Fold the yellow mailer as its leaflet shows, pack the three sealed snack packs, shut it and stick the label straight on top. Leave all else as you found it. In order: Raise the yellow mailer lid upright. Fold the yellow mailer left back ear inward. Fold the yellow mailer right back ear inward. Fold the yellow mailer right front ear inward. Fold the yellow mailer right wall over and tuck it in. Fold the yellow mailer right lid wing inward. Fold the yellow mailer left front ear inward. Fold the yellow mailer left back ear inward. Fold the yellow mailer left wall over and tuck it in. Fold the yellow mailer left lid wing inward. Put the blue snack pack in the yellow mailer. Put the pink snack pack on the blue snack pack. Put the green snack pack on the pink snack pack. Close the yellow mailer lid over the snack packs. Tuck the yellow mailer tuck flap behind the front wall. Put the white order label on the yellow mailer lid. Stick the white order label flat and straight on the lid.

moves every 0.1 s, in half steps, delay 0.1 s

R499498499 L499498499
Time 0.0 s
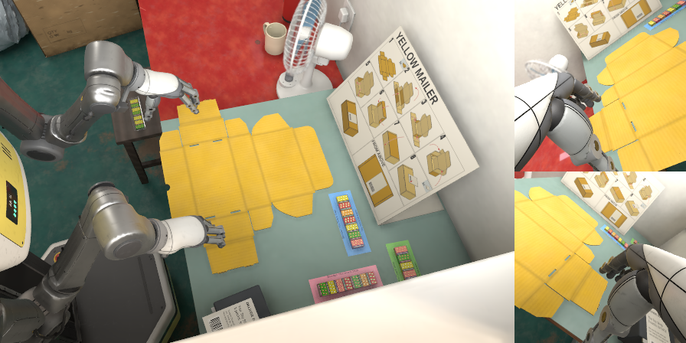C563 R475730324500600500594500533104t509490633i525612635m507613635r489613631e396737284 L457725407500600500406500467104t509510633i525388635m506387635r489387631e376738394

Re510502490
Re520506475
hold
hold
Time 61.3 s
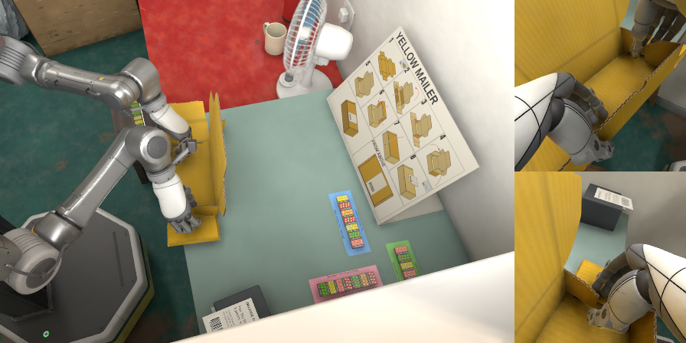C563 R473752350526596513516509402027t515528634i525572636m506571635r489573631e396711307 L453755393477593472405485527035t514478634i525425636m506427633r489432629e356710433

R500502494503500500500t501504500i500494500m500495500r500496500
R500500494507498501500t501504500i500494500m500495500r500496500
R501500493514496502500t501504500i500494500m500495500r500496500
R501498493517494502500t500501500i500494500m500495500r500496500
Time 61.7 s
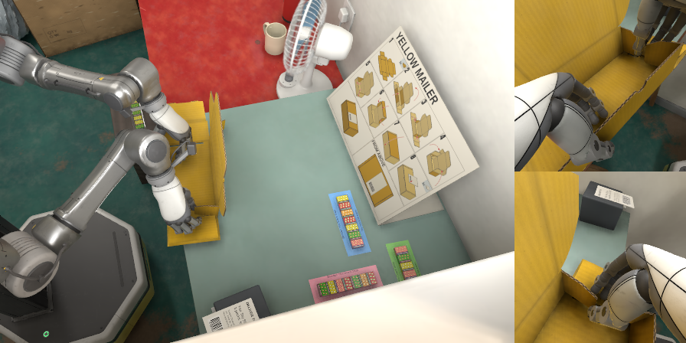C563 R473752349525595517517513402017t516532634i525565636m506565635r489567631e395712306 L453755393477593472405485528035t514478634i525425636m506427633r489432629e356710433

R501498493518494501500t500499500i500494500m500495500r500496500
R500498494518496501500i500494500m500495500r500496500
R500498494517496502500i500495500m500495500r500496500e492502476
R501498493517494502500m500495500r500496500
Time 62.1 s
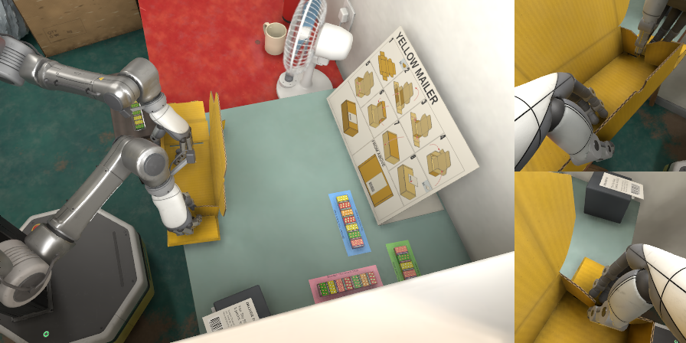C563 R473752348523592531520527406011t515531634i525558636m506559635r489562631e392713302 L453755393477593472405485527035t514478634i525425636m506427633r489432629e356710433

R501498493517494502500t502517495i498492496m500497498r500494500
R500498494518496501500t504533488i496485492m500494496r500492500e493502475
R501498493517496502500t505542480i495480488m499492494
R501498496511496502500t504535483
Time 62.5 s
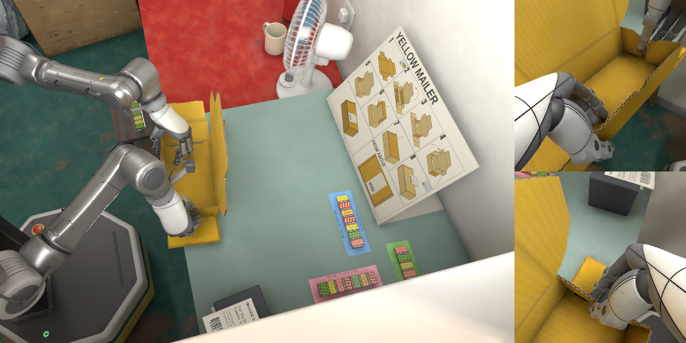C563 R473751348520588543523539411000t517539633i523554634m506553633r489555631e390713296 L453755393477593472405485527035t514478634i525425636m506427633r489432629e356710433

R501498499503500500500t504533484i496477488m499495498r500497500e508500488
R500500503486504498500t503533484i494476488m500496499e527498498
R500500506470508497500t503534484i494475488
R500500506463510496500t504534483i494474487m500496499
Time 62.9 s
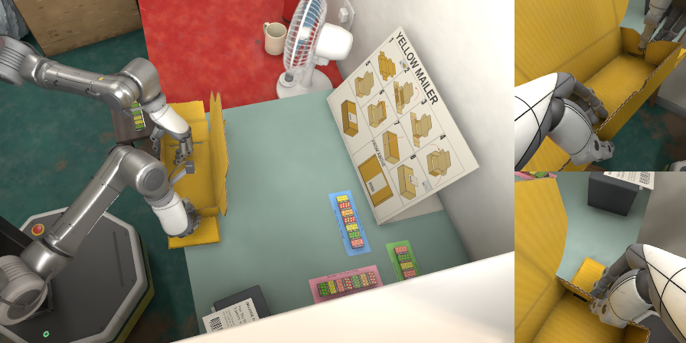C563 R473751347521589539522535409000t517540633i525554635m505548631r489551631e392713294 L453755393477593472405485527035t514478634i525425636m506427633r489432629e356710433

R502500507462510494500t504535483i493474487
R502502507462510494500t504536482i493474486m500496498
R502502507465510497500t504535483m500496498
R502504504476508499500t504536482
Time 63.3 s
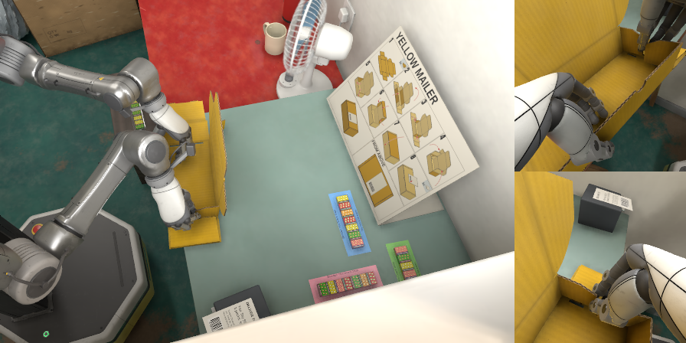C563 R473751348527596509514505401000t517541633i525553635m506547631r489551631e399711305 L453755393477593472405485527035t514478634i525425636m506427633r489432629e356710433

R501504501487504499500t503535483
Rt503535483
Rt503534483
Rt503534483
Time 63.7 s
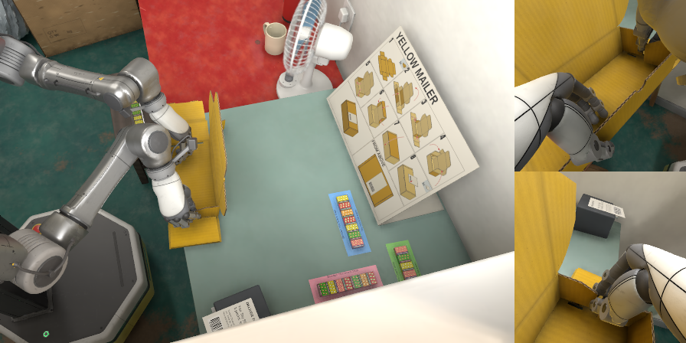C563 R473751348528596503512500401000t517541633i525553635m505547631r489551631e400711307 L453755393477593472405485527035t514478634i525425636m506427633r489432629e356710433

Rt503534483
R500500500500500500500t503534483
Rt503534483
Rt503534483i492473485
Rt503533483
R500500500500500500500t503533483
Rt503533483
Rt503533483
Rt503533483
Rt502532485i492474486
Rt501516494i496487494m500498499
Rt500499500i500501500m500501500
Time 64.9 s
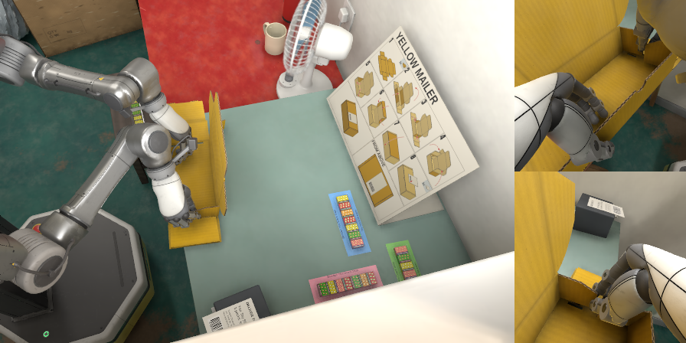C563 R473751348528596504512500401000t517541633i525553635m505547631r489551631e399711307 L453755393477593472405485527035t514478634i525425636m506427633r489432629e356710433

Rr500501500
Rm500501500
Rt500500499i500500501m500501500r500502500
Rt500499499i500501500m500502500r500503500
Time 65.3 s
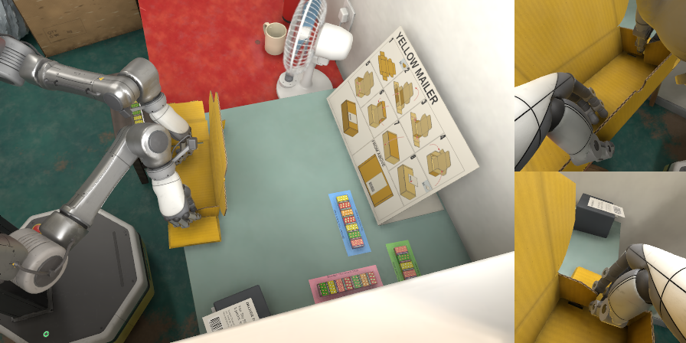C563 R473751348528596504512500401000t517539633i526555636m505548631r489552631e399711307 L453755393477593472405485527035t514478634i525425636m506427633r489432629e356710433

Rt499496500i500505500m500507501r500505500
Rt498491500i500512500m500513502r500510500
Rt498487501i501519499m500519503r500517502
Rt498487501i500517499m501519503r500522501
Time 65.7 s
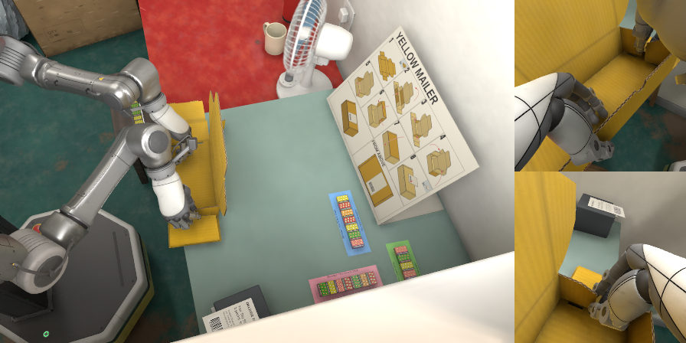C563 R473751348528596504512500401005t516535633i525558637m505554632r489556631e400711307 L453755393477593472405485527035t514478634i525425636m506427633r489432629e356710433

Rt498489501i499514499m501517502r500523500
Rt498490500i499511500m501514501r500517498
Rt498490500i500510500m501512501r500516498
Rt498489500i500511500m500512500r499515498
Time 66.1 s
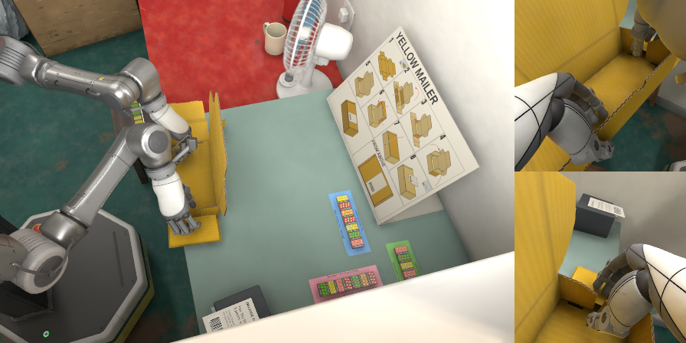C563 R473751348528596504512500401041t514520634i525578635m506576635r489582631e400711307 L453755393477593472405485527035t514478634i525425636m506427633r489432629e356710433

Rt498489500i500511500m500515500r500509500
Rt498489500i500511500m500518500r500506501
Rt498489500i500511500m500519499r500505502
Rt498489500i500511500m500519499r500508501
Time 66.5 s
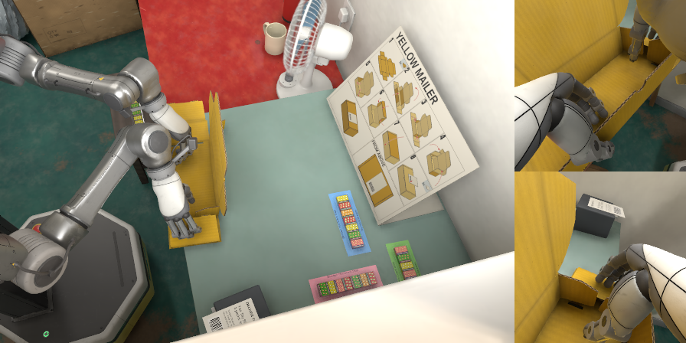C563 R473751348528596504512500401069t511507634i525591636m506594635r489595630e400711307 L453755393477593472405485527035t514478634i525425636m506427633r489432629e356710433

Rt498489500i500511500m500511500r500510500
Ri500508500m500502501r500509500
Rt500498500m500496501r500507500
hold
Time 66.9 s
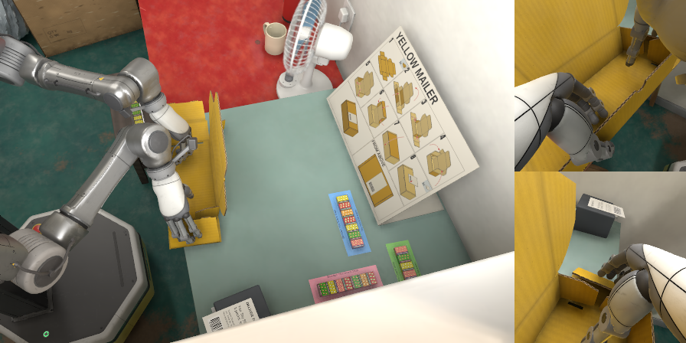C563 R473751348528596503512500401099t509493634i525605636m506611635r489607631e400711307 L453755393477593472405485527035t514478634i525425636m506427633r489432629e356710433

Rt500502500
Rt500502500m500498500r500498500
Rr500497500
Rm500498500
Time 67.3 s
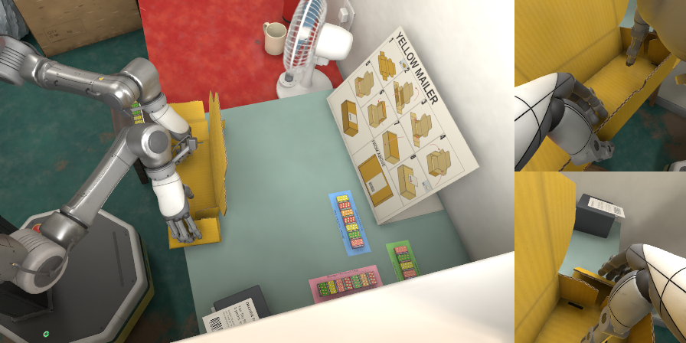C563 R473751348528596503512500401095t510495634i525606636m506608635r489609631e400711307 L453755393477593472405485527035t514478634i525425636m506427633r489432629e356710433

Rm500498500r500498500
Rm500498500
R497478500506492497500r500498500
R494446503514480491500
